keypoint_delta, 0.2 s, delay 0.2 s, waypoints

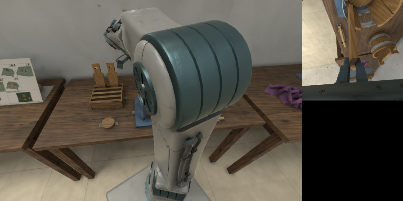R 34 312 473, 63 76 17, -12 -12 99, 11. Base. Camera 677, 0 71 70, 100 0 0

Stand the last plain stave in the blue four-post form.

R499544501500498513502501491 B500500500
